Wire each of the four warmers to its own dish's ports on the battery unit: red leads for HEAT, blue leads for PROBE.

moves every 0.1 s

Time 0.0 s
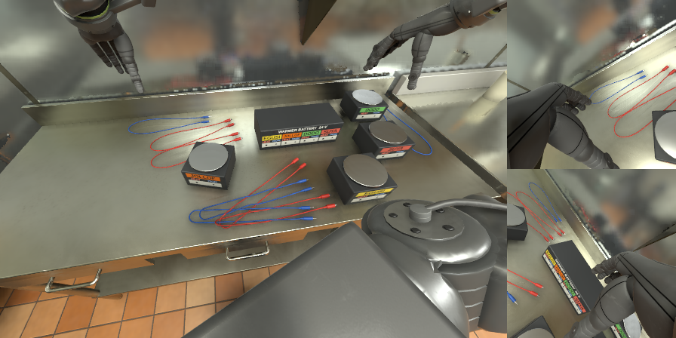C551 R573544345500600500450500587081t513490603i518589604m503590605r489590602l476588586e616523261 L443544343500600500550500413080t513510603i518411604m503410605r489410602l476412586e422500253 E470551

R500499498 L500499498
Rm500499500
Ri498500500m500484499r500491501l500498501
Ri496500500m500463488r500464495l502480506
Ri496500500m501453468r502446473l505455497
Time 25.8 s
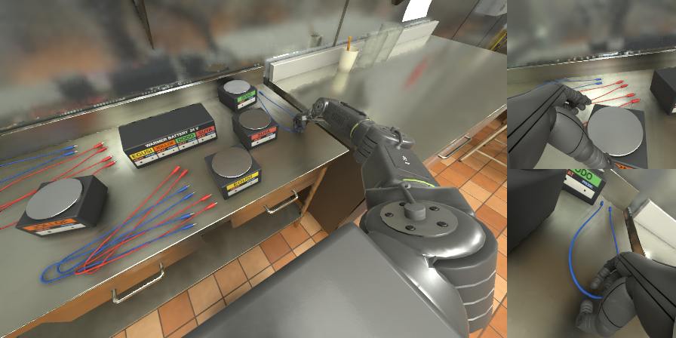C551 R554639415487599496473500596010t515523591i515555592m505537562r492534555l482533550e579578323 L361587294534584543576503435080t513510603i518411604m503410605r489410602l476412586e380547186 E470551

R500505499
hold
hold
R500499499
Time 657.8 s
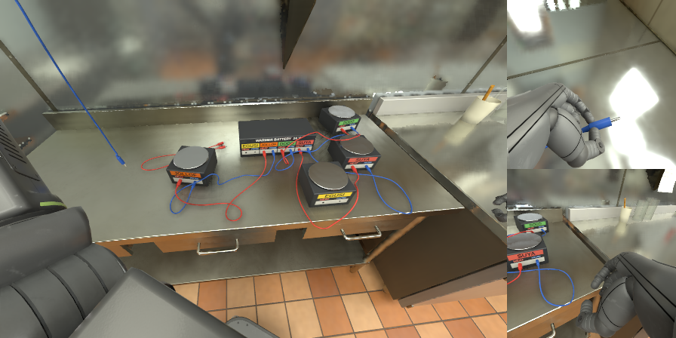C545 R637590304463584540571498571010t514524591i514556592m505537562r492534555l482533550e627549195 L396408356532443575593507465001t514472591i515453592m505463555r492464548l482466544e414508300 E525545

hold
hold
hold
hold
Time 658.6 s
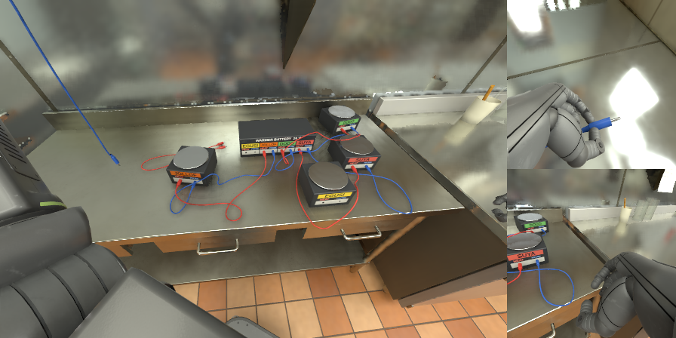C545 R637590304463584540571498571010t514524591i514556592m505537562r492534555l482533550e627549195 L396408356532443575593507465001t514472591i515453592m505463555r492464548l482466544e414508300 E525545

hold
hold
L490508502499500499500
L481516506498500499500
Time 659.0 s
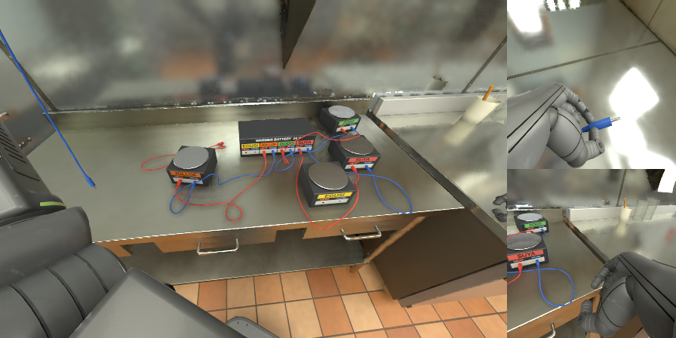C545 R637590304463584540571498571010t514524591i514556592m505537562r492534555l482533550e626549195 L395409356532443575593507465001t514472591i515453592m505463555r492464548l482466544e414509300 E525545

L474524509497500498500
L471529511496500498500
L473533511495500497500
L478536510494500497500
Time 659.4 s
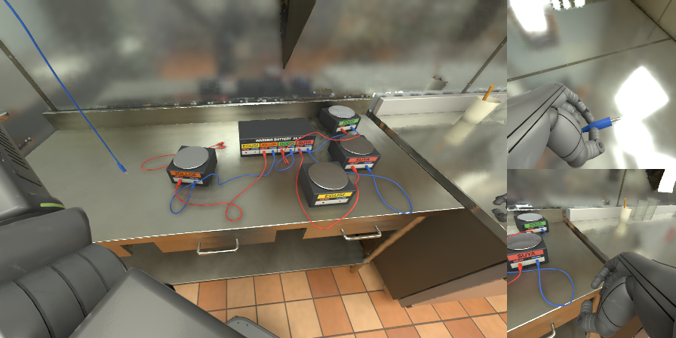C545 R637590304463584540571498571010t514524591i514556592m505537562r492534555l482533550e627549195 L387417360531445578594503465001t514472591i515453592m505463555r492464548l482466544e410515301 E525545

L488539508494500497500
L495542506494500496500t501495498i501505497
L497549508492500496500t501494498i501506497m500500499e475539496
L496556513491501495500t501493497i502507496r500499499l500499499
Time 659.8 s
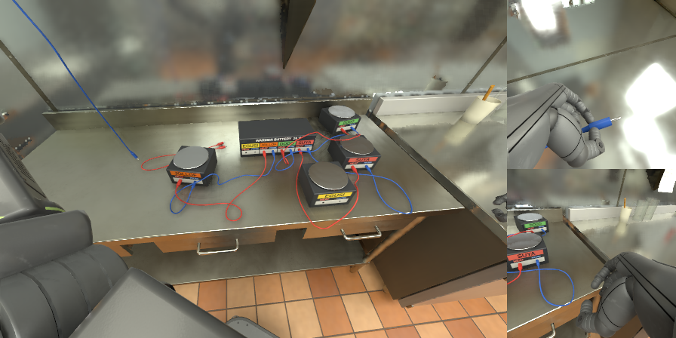C545 R637590304463584540571498571010t514524591i514556592m505537562r492534555l482533550e627549195 L384431363528449581594497465001t515472591i515453592m505463554r492464548l482466544e403525302 E525545

L495561519489502495500t501492497
L495564523488503495500t501491496i502508495m500500499
L500566525487504494500
L506568525486505494500
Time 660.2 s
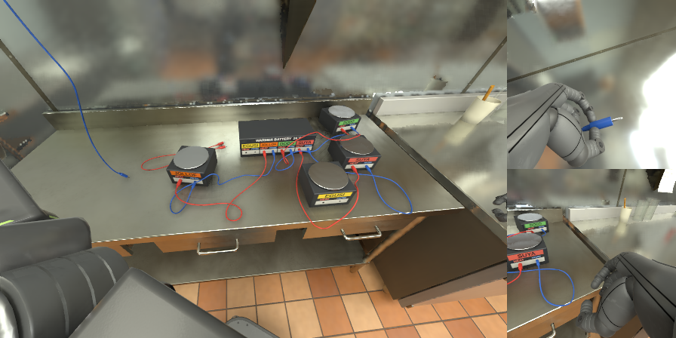C545 R637589304463584540571498571010t514524591i514556592m505537562r492534555l482533550e627549195 L383451370527457586592487464001t515471591i519453591m505463553r492464547l481465543e396538299 E525545

L516570523485505494500
L525572520485506494500i498508495
L534571520484507494500
L541570521483508493500
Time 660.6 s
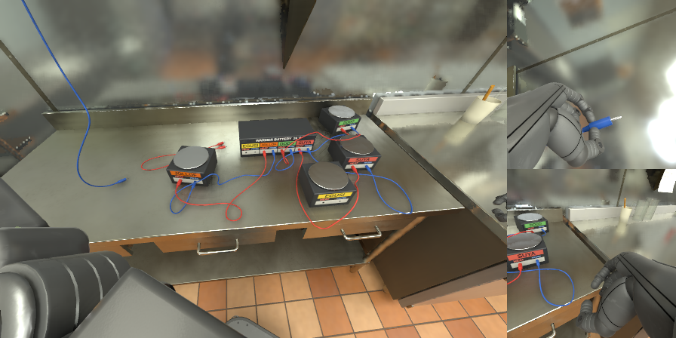C545 R637590304463584540571498571010t514524591i514556592m505537562r492534555l482533550e627549195 L389474377530469590589475462001t514471591i516453591m505463553r492464547l481465543e390547293 E525545

L548567523482509493500
L552565526482510494500
L555563527482511494500
L556561528482511495500
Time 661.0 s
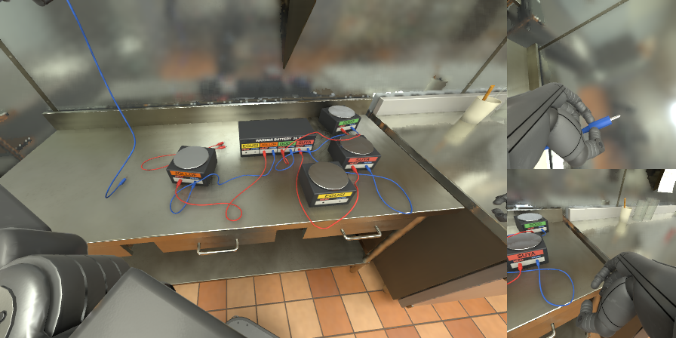C545 R637590304463584540571498571010t514524591i514556592m505537562r492534555l482533550e627549195 L403493385536482592584463460001t514471591i516453591m505463553r492464547l481465543e389550291 E525545

L557560528481512495500
L557559528481512495500
L557559528480513495500
L557558527480512495500e516495522
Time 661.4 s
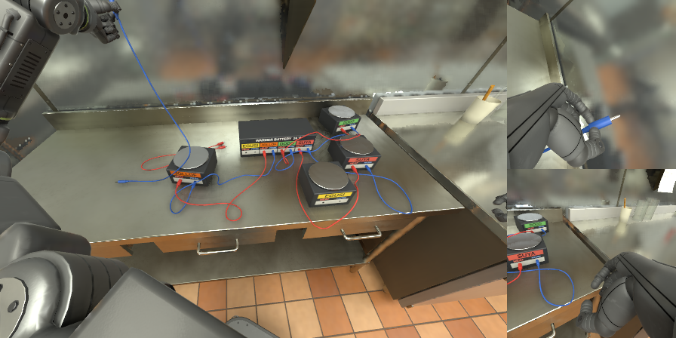C545 R637590304463584540571498571010t514524591i514556592m505537562r492534555l482533550e627549195 L424515395548499588575449458001t515471591i516453591m505463553r492464547l481465543e391549295 E525545

L557557526481512495500
L555554525482512495500
L548547521484511496500
L540539518486509497500
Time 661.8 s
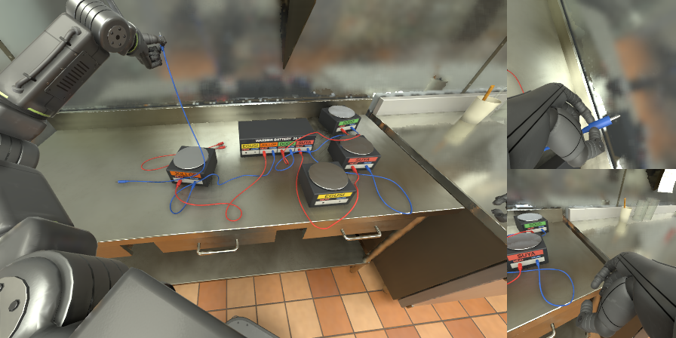C545 R637590304463584540571498571010t514524591i514556592m505537562r492534555l482533550e626549195 L442533403559514579567437461001t515471591i516453591m505463553r492464547l481465543e397548303 E525545

L533533515488508497500
L530530513489507498500
L529528512490506498500
L529528512490506498500t502493497i501505497
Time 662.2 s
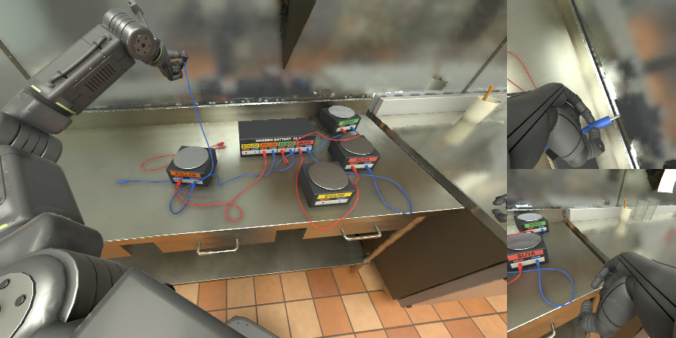C545 R637590304463584540571498571010t514524591i514556592m505537562r492534555l482533550e626549195 L452544408566522572562431464001t515471591i516453591m505463553r492464547l481465543e402548309 E525545

L529527512491505498500t501496498i500503498e519498517
L527525511491505498500m500500501
L519517507i501504498r500501501l501501501
Lt501495497i501505497r500501500
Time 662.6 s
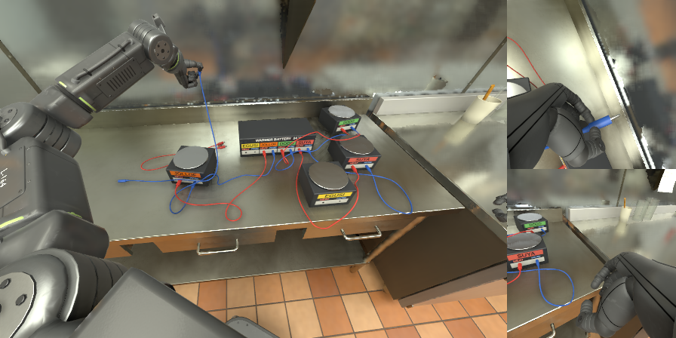C545 R637590304463584540571498571010t514524591i514556592m505537562r492534555l482533550e626549194 L461552411570527566559426468001t515471591i515453591m505463554r492464548l482465543e408547314 E525545

Lt501496498i501504498
hold
L500500498r500500501
Lt500496498m500500501
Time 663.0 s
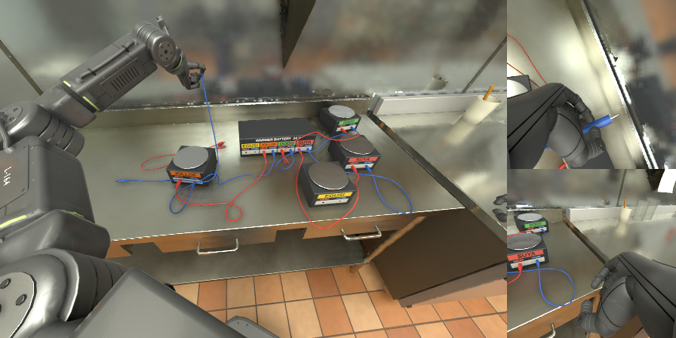C545 R637589304463584540571498571010t514524591i514556592m505537562r492534555l482533550e626549194 L462553411570527565559426468001t516471590i516453591m505463554r492465548l482466544e408547314 E525545

hold
L503509498498500501500
L507522496497501502500
L512539493494502505500
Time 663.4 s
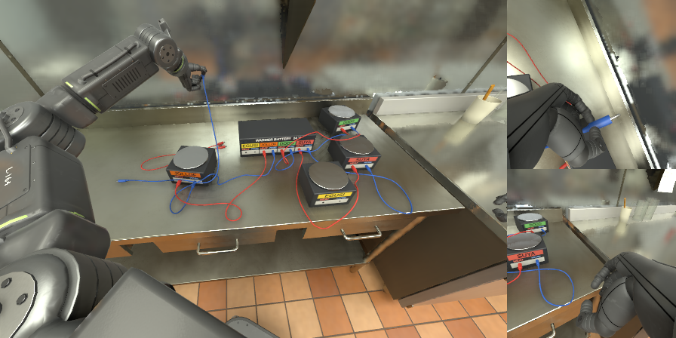C545 R637589304463584540571498571010t514524591i514556592m505537562r492534555l482533550e626549194 L463554411570528565559426469001t515471590i516453591m505463555r492465549l482466544e408548314 E525545

L517552491492502507500
L521559489491502508500
L523562488490503509500
L522556487490503508500e512509509
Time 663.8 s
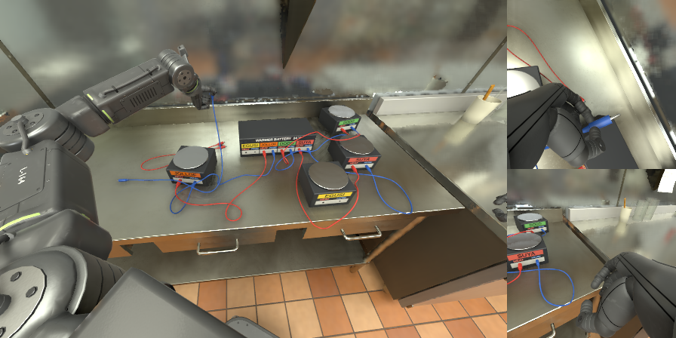C545 R637589304463584540571498571010t514524591i514556592m505537562r492534555l482533550e626549194 L469573408569540560564428474001t515471590i516453591m505463555r492465549l482466544e410552316 E525545

L519545488491502508500e512504508
L513529491e510502507
L507515494496501503500
hold
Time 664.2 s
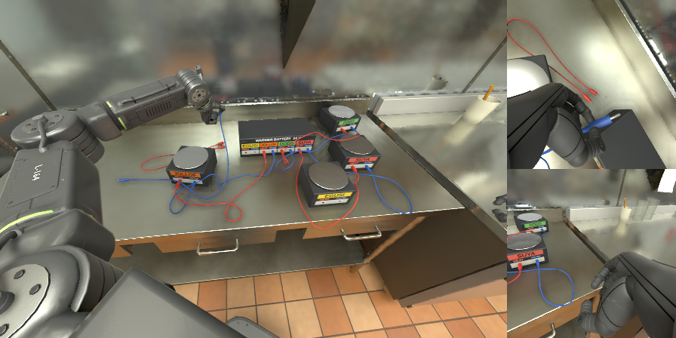C545 R637590304463584540571498571010t514524591i514556592m505537562r492534555l482533550e626549194 L474585405567549556569431478001t515471590i516453591m505463555r492465549l482466544e413553318 E525545

hold
hold
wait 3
L499499500
hold
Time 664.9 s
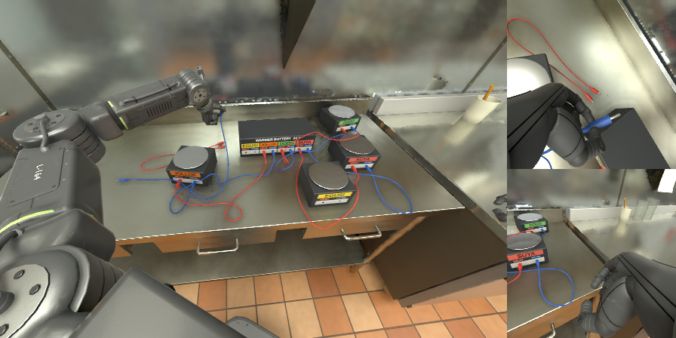C545 R637589304463584540571498571010t514524591i514556592m505537562r492534555l482533550e626549194 L474586405567550555569431479001t515471590i516453591m505463555r492465549l482466544e413553318 E525545

hold
hold
hold
B503495504
B508485511
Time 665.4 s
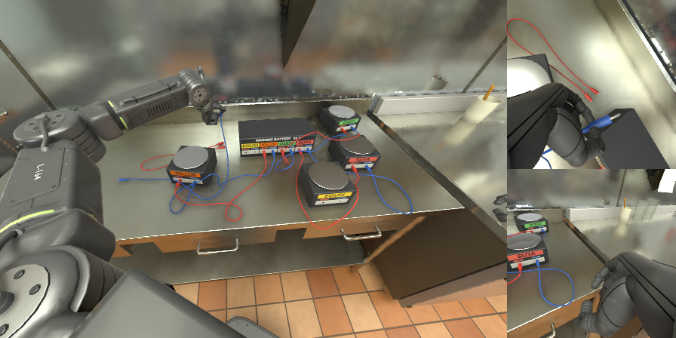C545 R637589304463584540571498571010t514524591i514556592m505537562r492534555l482533550e627549195 L474586405567550555569431479001t515471590i516453591m505463555r492465549l482466544e414553319 E525545

B514473521
B521463529
B526455536
B530449541
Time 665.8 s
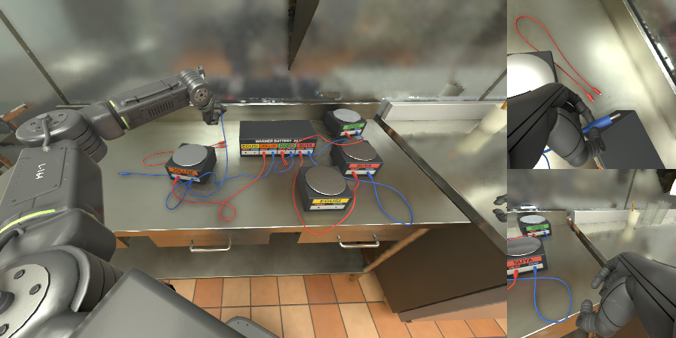C545 R638589304463584540571498571010t514524591i514556592m505537562r492534555l482533550e627549195 L475586406567550555569431479001t515471590i516453591m505463555r492465549l482466544e415553319 E525545

B531446543
B531446542
B529450540
B525456535
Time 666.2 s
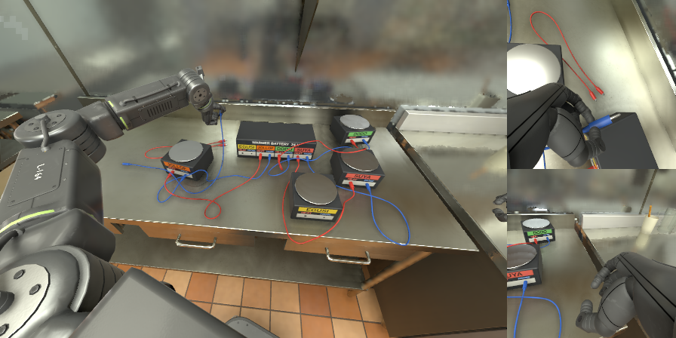C545 R637590304462584540571498571010t514524591i514556592m505537562r492534555l482533550e626549195 L474586405567550555569431479001t515471590i516453591m505463555r492465549l482466544e413553319 E525545

B519465528
B513476519
B507488510
hold
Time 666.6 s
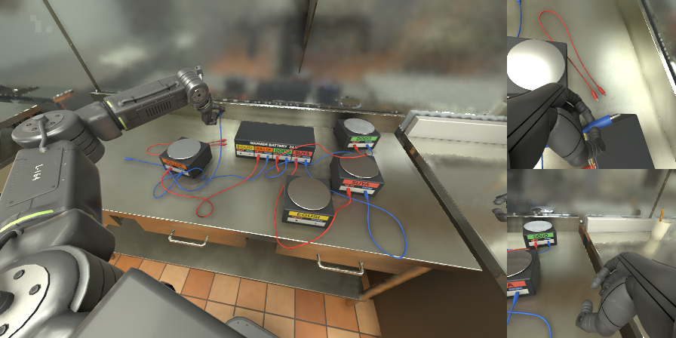C545 R636590304462584540571498571010t514524591i514556592m505537562r492534555l482533550e624549194 L473586405567550555569431479001t515471590i516453591m505463555r492465549l482466544e411553318 E525545

hold
hold
hold
hold
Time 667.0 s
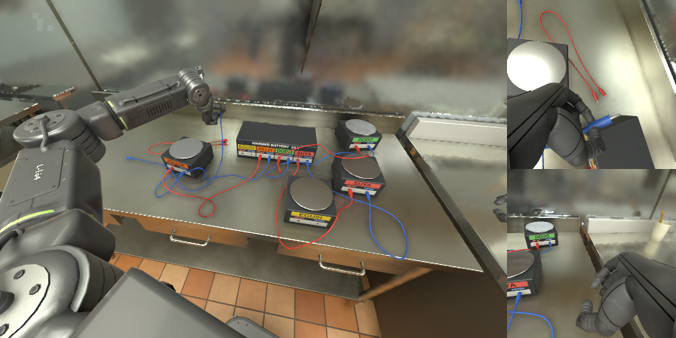C545 R637589304463584540571498571010t514524591i514556592m505537562r492534555l482533550e627549194 L474586405567550555569431479001t515471590i516453591m505463555r492465549l482466544e414553318 E525545

hold
hold
hold
L509509493496501504500
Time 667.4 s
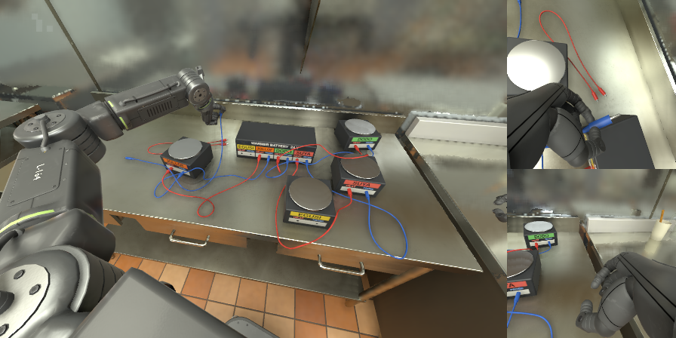C545 R637589304463584540571498571010t514524591i514556592m505537562r492534555l482533550e626549194 L474586405567550555569431479001t515471590i516453591m505463555r492465549l482466544e413553318 E525545

L522519487490503509500
L539524477483505515500e536494520
L551524470478506519500e551483525
L553533466477507521500t499496498e559478525
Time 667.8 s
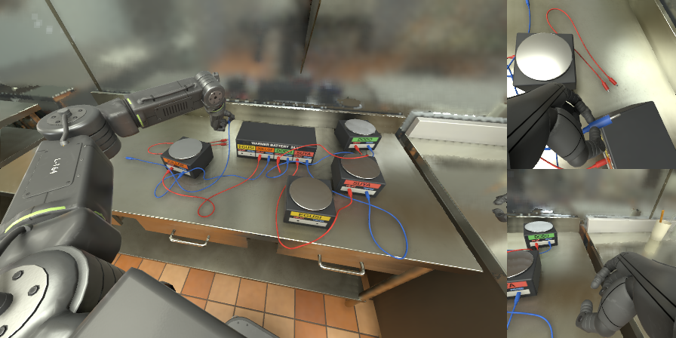C545 R637589304463584540571498571010t514524591i514556592m505537562r492534555l482533550e627549195 L482592401563562546575436484001t515471590i516453591m505463555r492465549l482466544e422552323 E525545

L548546467479506520500t500495498i501505498m500500499r500500499e563478522
L535562474484505516500t500494497i501506497l500499499e557488517
L522573482489503511500t501493497i501507496e545506512
L510575489t501492497i501508496m500500499r499499499e533519509
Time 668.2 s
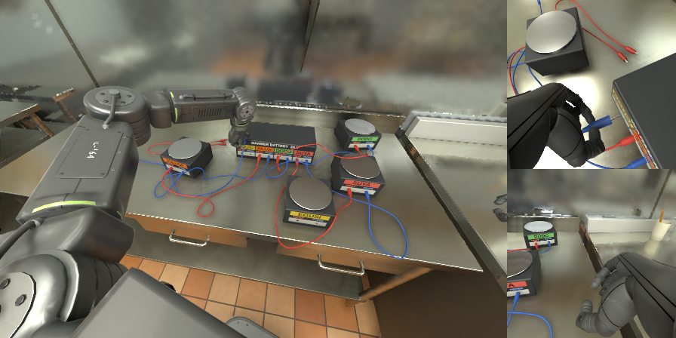C545 R637589304463584540571498571010t514524591i514556592m505537562r492534555l482533550e626549194 L496611390550583526587451491001t515471590i516453591m505463554r492465548l482465543e439547329 E525545

L503572494t501491496i501508495
L500560497
L499547498
L498529498
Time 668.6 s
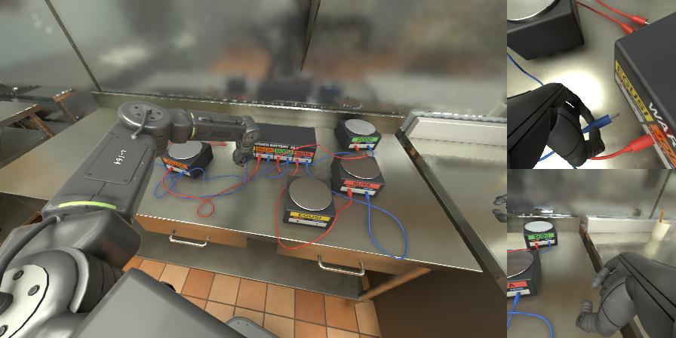C545 R637590304463584540571498571010t514524591i514556592m505537562r492534555l482533550e626549194 L498632389548585523588453492000t515471590i515453592m505463553r491464547l482465543e445556330 E525545

hold
Lt500493497i501507496
Lt500496498i501505497
L499500499i501504498
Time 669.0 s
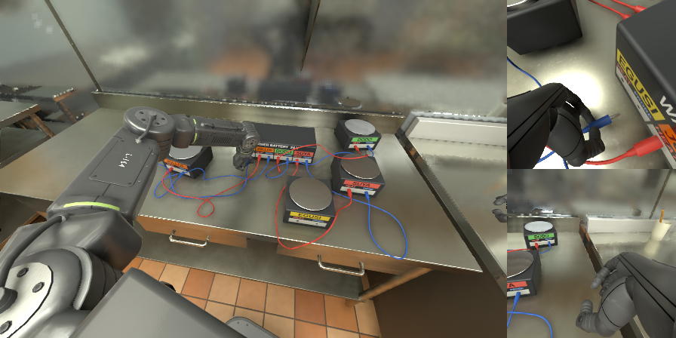C545 R637590304463584540571498571010t514524591i514556592m505537562r492534555l482533550e626549194 L498636389548585523588453492001t515471590i515453592m505463553r491464547l482465543e446558330 E525545

Lm500500501r500501501l500500501
L499500500t500496498
L500500504501500500500l500501501
L501499509503501500500
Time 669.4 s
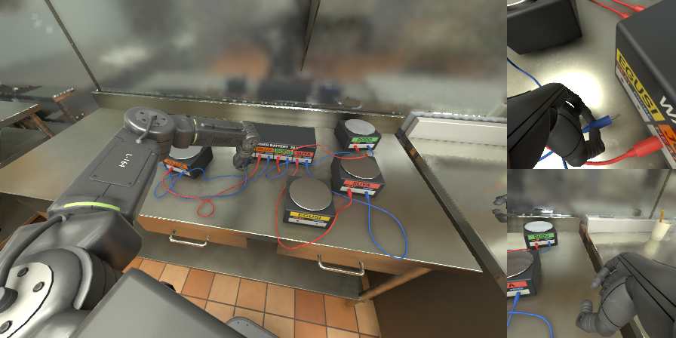C545 R637590304463584540571498571010t514524591i514556592m505537562r492534555l482533550e626549194 L497636389548585523588453492001t515471591i516453592m505463554r491465548l482465544e446558330 E525545

L502499512
L502499514504502500500
L502499510
hold
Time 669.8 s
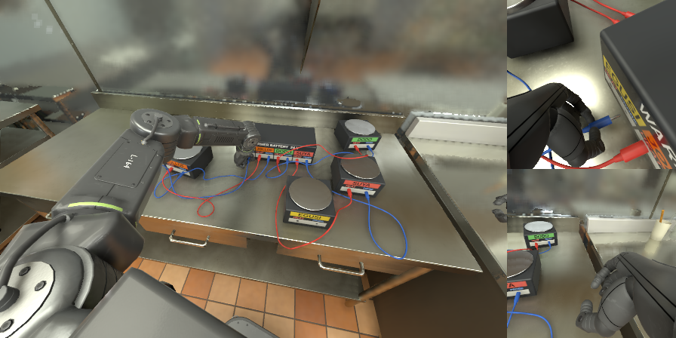C545 R637590304463584540571498571010t514524591i514556592m505537562r492534555l482533550e626549194 L498636393548584525588453489001t515471590i516453592m505463554r491465548l481466544e448559331 E525545

hold
hold
hold
L499500500499498500500t500495498i501505497
L499500501498496500500r500499499l501499499
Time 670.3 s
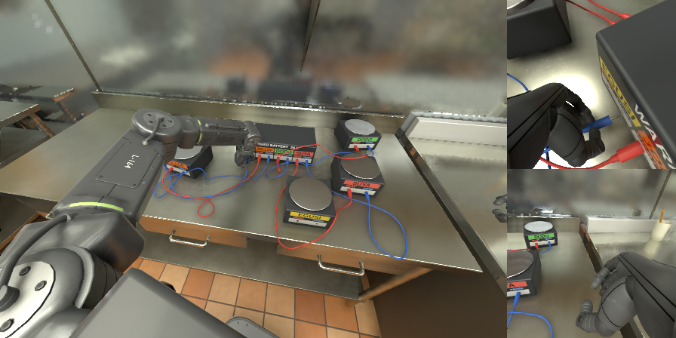C545 R637590304463584540571498571010t514524591i514556592m505537562r492534555l482533550e626549194 L499636394548584526588453488001t515471590i516453592m505463554r491465548l481466544e449559331 E525545

L499499502498496500500t500494498i501506497m500500499
L499499503l500499499
L500499504r500500499
L500499504
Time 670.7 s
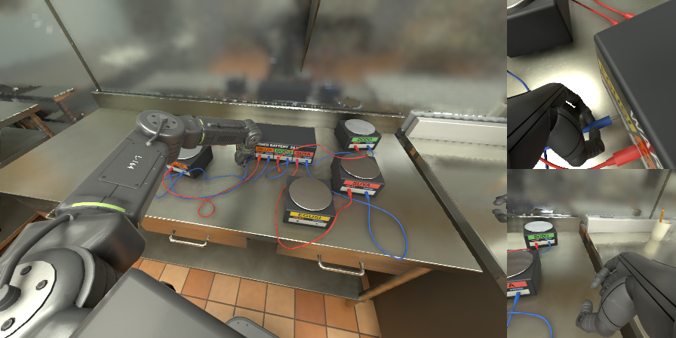C545 R637590304463584540571498571010t514524591i514556592m505537562r492534555l482533550e626549194 L499636395547584526588453493001t515471591i516453592m505463553r491464547l481465543e451560331 E525545

L500499503
hold
hold
Lt501494497
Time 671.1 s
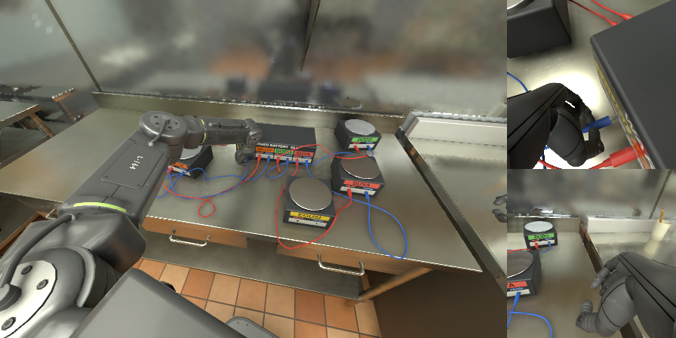C545 R637590304463584540571498571010t514524591i514556592m505537562r492534555l482533550e626549194 L499636396547584526588453493001t514471591i516453592m505463553r491464547l481465543e452560331 E525545

Lt501493496i501507495
Lt502492496i502509495
Lt502489494i502511493
L499500501t503484491i503515490
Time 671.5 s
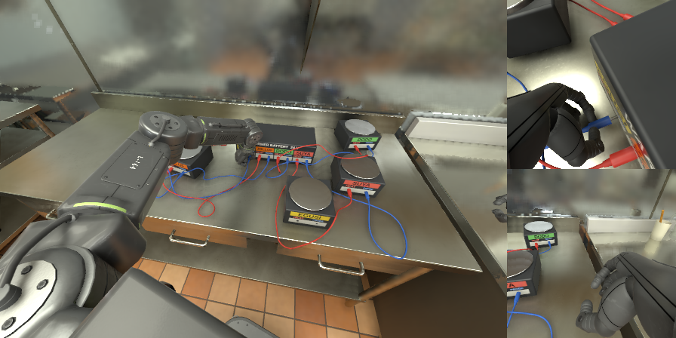C545 R637590304463584540571498571010t514524591i514556592m505537562r492534555l482533550e626549194 L499636396547584526588453493000t514471590i518453592m505463553r491464547l481465543e452560331 E525545

L500500503t503481489i501517487
L500500504t504486492i502514491m500499499
L500500504t504485492
L500500505t505483490i504515489
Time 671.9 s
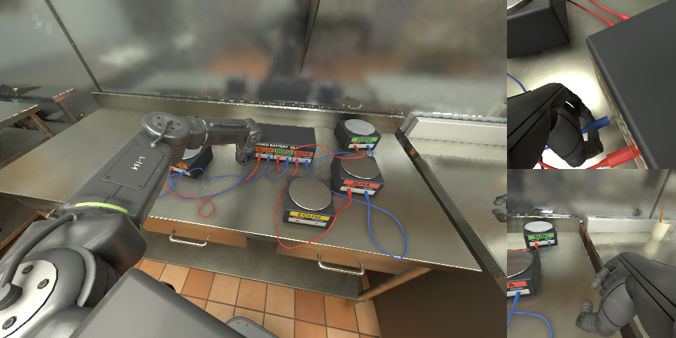C545 R637590304463584540571498571010t514524591i514556592m505537562r492534555l482533550e626549195 L499636397547584526588453493001t513471590i515453592m505462552r491464547l481465543e453561331 E525545

L500500506t505481489i504517487
L500500504t505480487i505519485
Lt505479486i505520484
hold
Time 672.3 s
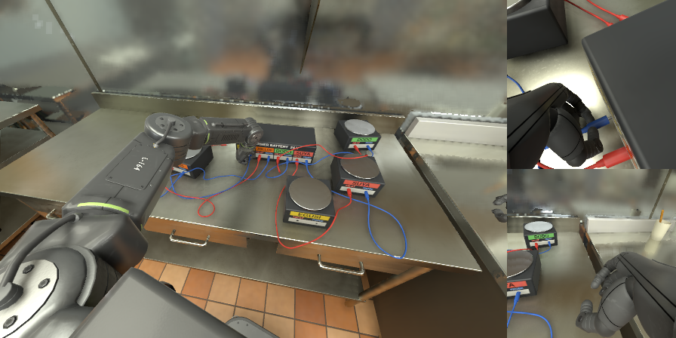C545 R637590304463584540571498571010t514524591i514556592m505537562r492534555l482533550e626549195 L500636398547584526588453493000t513470590i515453592m505462552r491464547l481465543e454562332 E525545

hold
L499500501t504484491i504516489
L499500499t501494498i501506497
Lt500501500i500499500
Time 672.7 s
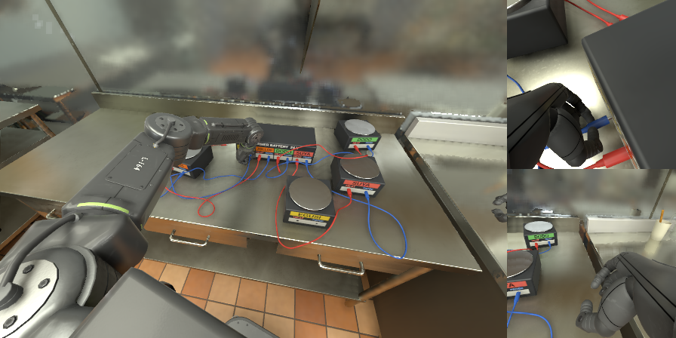C545 R637590304463584540571498571010t514524591i514556592m505537562r492534555l482533550e626549195 L500636398547584526588453493000t513470590i515453592m505462552r491464547l481465543e454561331 E525545

Lt500502500
L498500495t500503500i500498500
L498500491500501500500i500498500
L498500489502505499500t500502500
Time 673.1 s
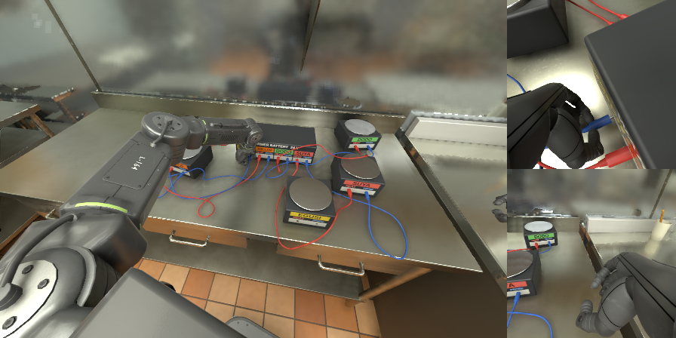C545 R637590304463584540571498571010t514524591i514556592m505537562r492534555l482533550e626549194 L500636397547584526588453493004t513473590i515450592m505462552r491464547l481465543e453561331 E525545

L499499489504508499500
L499499492504508499500t501500500
Li500498500m500501503r500501502l500500501
Lm500502506r500503503l501502504
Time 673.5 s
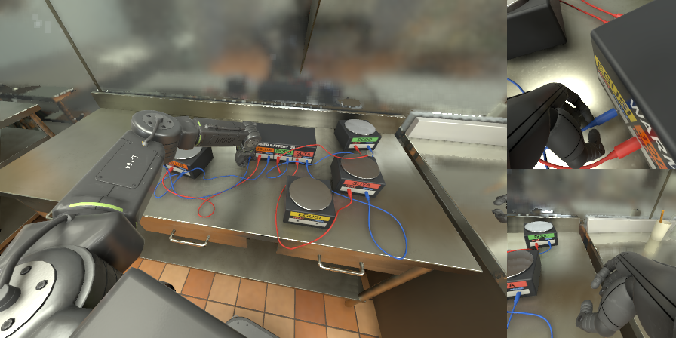C545 R637590304463584540571498571010t514524591i514556592m505537562r492534555l482533550e626549194 L500636394550583526587453484005t513473590i515449592m505462553r491464547l481465543e449560331 E525545

Lm500501507r500501505l500501503
Lt501500500m500501506l501502504
Lm500500504r500500502l500500502
Lm500500503r500500502
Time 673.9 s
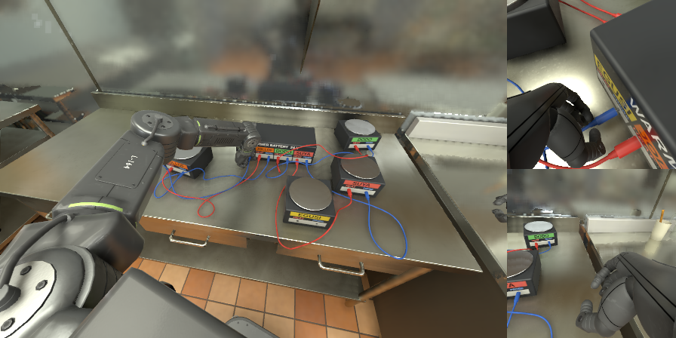C545 R637590304463584540571498571010t514524591i514556592m505537562r492534555l482533550e626549194 L500636394550583525587453484005t514473590i515448592m505464561r491466552l482467547e448560331 E525545

Ll500500501
Lr500500502l500500501
hold
Lr500500502l501500501
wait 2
L499501500t500496500i500506499l500501501
hold
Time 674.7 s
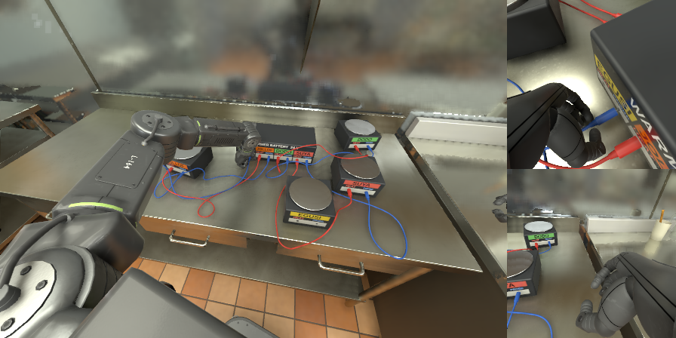C545 R637590304463584540571498571010t514524591i514556592m505537562r492534555l482533550e626549194 L500636394550583525587453484004t515473590i515449592m505464562r491466555l482467549e448560331 E525545

L499501500t500496500i500505500
Lt500497500i501505500
Lt500502500i500501500
Lt501498498i501503497m500500499r500500499l500500499
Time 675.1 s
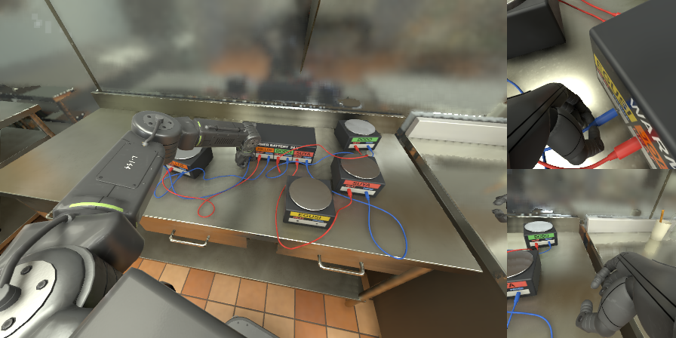C545 R637590304463584540571498571010t514524591i514556592m505537562r492534555l482533550e626549194 L500637394550583525587453484000t514470591i516453592m505464562r491466555l482468550e449560331 E525545

Lt501493496i501508495m500500497r500500497l501500498
Lt501489495i502511494
L500498502i502510495m500500497l501499498
L500497506m500500497r500500498l501500498
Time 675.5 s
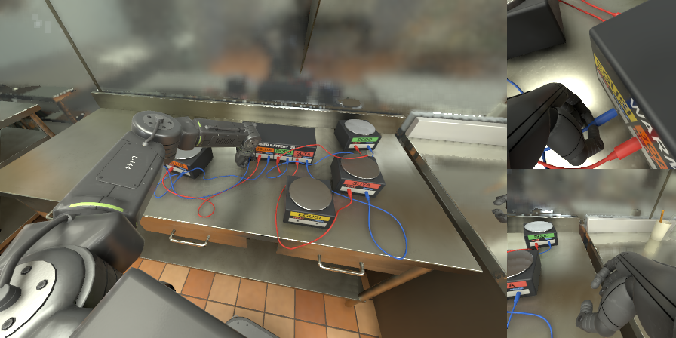C545 R637590304463584540571498571010t514524591i514556592m505537562r492534555l482533550e626549194 L500637394550583525587453484000t515469590i516455591m505463559r492466553l482467548e449560331 E525545

L501497509r500500498
L501498510m500500497r500500498l500500498
L501499510r500500498l500500498
L501500508
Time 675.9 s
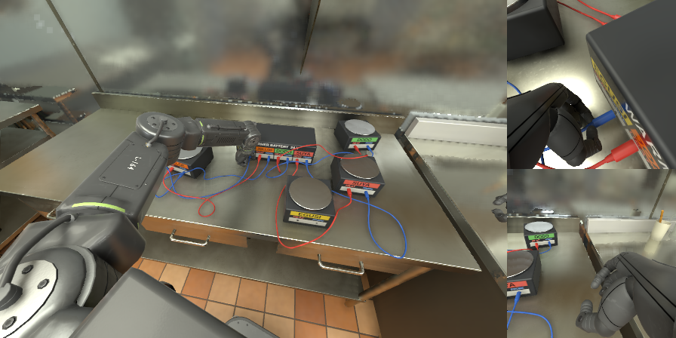C545 R637590304463584540571498571010t514524591i514556592m505537562r492534555l482533550e626549196 L500636397550583525587453484000t513468589i516454591m506463556r492466551l482467546e451561332 E525545

L500499503m500500498r500500498l500499498
L499499497
L499498495
L499498495m500499499r500499499l500499499
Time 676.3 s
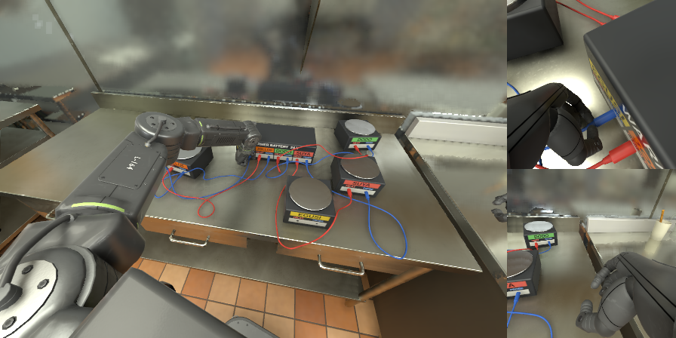C545 R637590304463584540571498571010t514524591i514556592m505537562r492534555l482533550e626549195 L500636396550583526587453484000t514468590i516454592m506463554r492466549l482466544e450561331 E525545

hold
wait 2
Lm500500499r500499499
hold
Lt501495497i501506496m500500502r500500501l500500501
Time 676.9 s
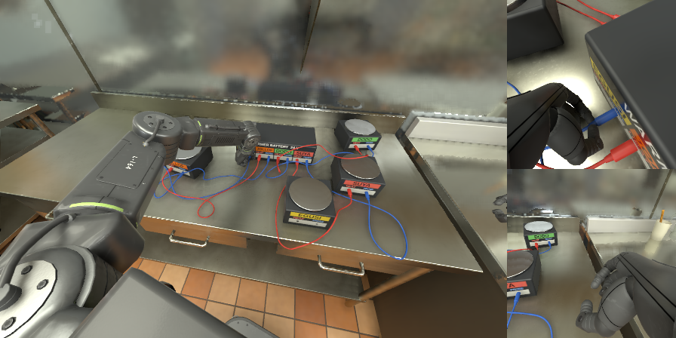C545 R637590304463584540571498571010t514524591i514556592m505537562r492534555l482533550e626549194 L500636395550583525587453484000t515468590i516454592m506462553r492465547l482465543e449560330 E525545

L499498499t500502500i500498499m500500505r500501505l500501503
Lt500507501i499492500m500501509l500501504
Lt500508501i499491500
L499499499r500500502
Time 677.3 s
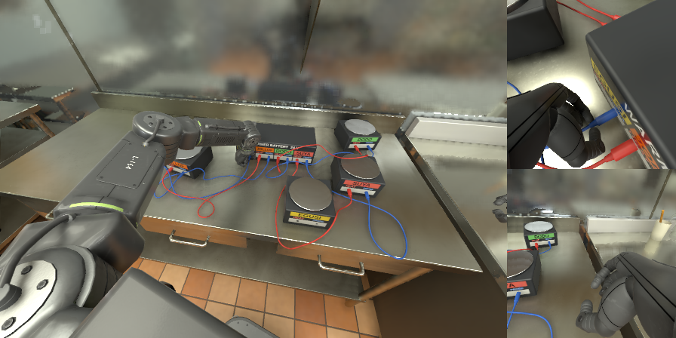C545 R637590304463584540571498571010t514524591i514556592m505537562r492534555l482533550e626549194 L500636395550583525587453484005t515473590i515448591m506464560r492466552l482466547e449560331 E525545

Lt500502500i500497500m500500502r500500502l500500501
Ll500500501
Li500501500r500500502l501501503
hold
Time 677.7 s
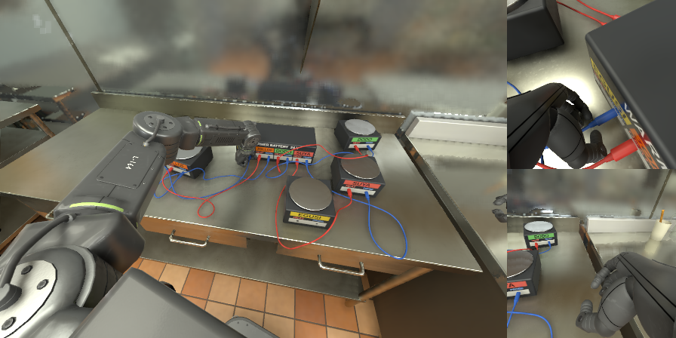C545 R637590304463584540571498571010t514524591i514556592m505537562r492534555l482533550e626549194 L500636395550583525587453484009t515476590i515445591m506464562r492466554l482467548e449560331 E525545

Ll500500501
L497495498l500500501
L495491496
L493486492
